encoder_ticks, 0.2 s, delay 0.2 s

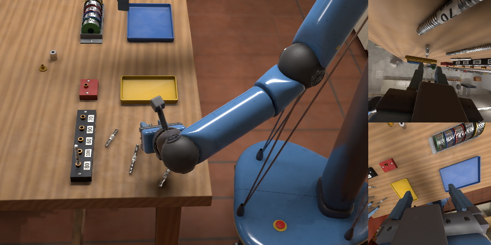R joints -22 44 64 0 -108 22, 630 4 191, 0 0 -100, 0 -100 0, 94. L joints 40 21 58 56 -99 69, 516 345 52, 34 -79 -51, 93 37 5, 32. Torso joints 771. Camera 420 1193 925, 2 -71 -71, -99 -8 6
1800,2551,2776,2048,816,2296,94,2506,2290,2713,2687,922,2832,32,771

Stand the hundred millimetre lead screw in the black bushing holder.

1800,2551,2776,2048,817,2296,94,2516,2287,2671,2720,923,2829,32,771
